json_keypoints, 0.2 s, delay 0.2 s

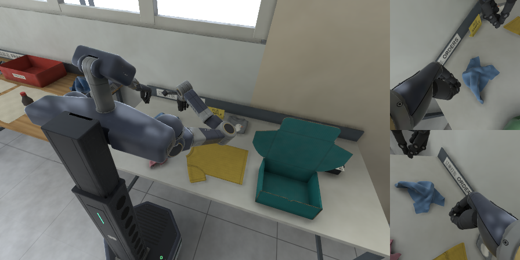R 513 -83 202, 0 0 -100, 90 43 0, 0, tips 14 44 123, 23 51 126, 3 50 125, -13 51 122, -28 53 109. L 513 150 201, -1 0 -100, -90 44 1, 0, tips 13 -41 124, 22 -50 125, 4 -50 125, -12 -51 122, -28 -53 110. Base. Camera -417 -473 923, 72 22 -66, 33 -94 4
{"right": {"points": [513.2, -83.1, 322.3, 504.5, -87.3, 202.3, 522.5, -78.6, 202.3], "thumb": [13.9, 43.7, 122.9], "index": [22.7, 51.5, 125.8], "middle": [3.3, 49.8, 124.8], "ring": [-12.7, 51.2, 122.0], "little": [-27.6, 53.1, 109.3]}, "left": {"points": [513.5, 149.6, 321.1, 503.5, 154.0, 201.2, 521.5, 145.2, 201.0], "thumb": [13.2, -40.9, 123.7], "index": [21.9, -49.6, 125.4], "middle": [3.8, -50.0, 125.1], "ring": [-12.4, -50.6, 122.0], "little": [-27.7, -52.6, 109.5]}, "base": [0.0, 0.0, 0.000]}

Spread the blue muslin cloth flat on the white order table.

{"right": {"points": [508.9, -52.6, 310.4, 486.7, -69.4, 190.3, 534.3, -38.9, 190.6], "thumb": [13.9, 19.5, 123.7], "index": [22.6, 73.8, 127.3], "middle": [3.8, 68.9, 124.6], "ring": [-12.7, 71.2, 121.1], "little": [-27.9, 71.6, 109.5]}, "left": {"points": [506.6, 153.5, 316.1, 483.0, 170.7, 196.0, 532.2, 136.9, 196.3], "thumb": [13.6, -17.7, 124.3], "index": [21.6, -75.8, 125.7], "middle": [3.8, -68.9, 124.7], "ring": [-12.6, -71.9, 122.1], "little": [-28.0, -75.5, 109.7]}, "base": [-0.2, 0.0, 0.000]}
